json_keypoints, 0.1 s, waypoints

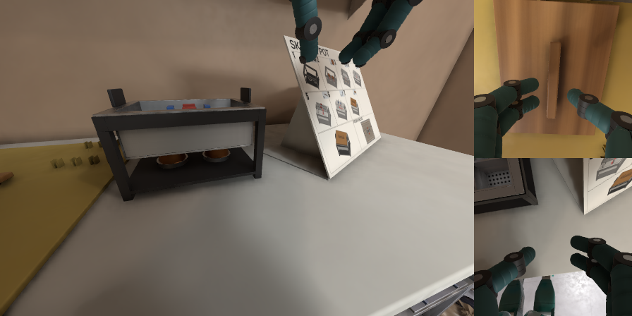R 375 -160 216, 20 0 -98, 0 -100 0, 40, tips 0 -29 145, 12 28 147, -12 28 147. L 437 472 92, 0 8 -100, 100 6 0, 32, tips 0 25 145, 12 -24 146, -12 -23 146. Base. Camera 191 -17 180, 89 -17 -43, -19 -98 0
{"right": {"points": [351.6, -160.3, 333.2, 375.3, -130.4, 215.6, 375.4, -190.2, 215.6], "thumb": [0.0, -29.1, 145.0], "index": [11.5, 27.9, 146.6], "middle": [-11.5, 27.9, 146.7]}, "left": {"points": [437.4, 462.7, 212.0, 463.0, 473.8, 92.4, 411.1, 470.6, 92.3], "thumb": [0.0, 25.3, 145.1], "index": [11.5, -24.2, 146.2], "middle": [-11.5, -23.4, 146.1]}, "base": [0.0, 0.0, 0.000]}

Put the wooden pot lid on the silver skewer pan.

{"right": {"points": [352.2, -160.7, 333.4, 375.9, -130.8, 215.8, 376.0, -190.6, 215.8], "thumb": [0.0, -29.2, 145.0], "index": [11.5, 27.6, 146.5], "middle": [-11.5, 28.0, 146.7]}, "left": {"points": [437.9, 461.9, 200.0, 463.7, 473.2, 80.5, 411.7, 470.4, 80.4], "thumb": [0.0, 25.4, 145.0], "index": [11.5, -24.3, 146.1], "middle": [-11.5, -23.5, 146.0]}}
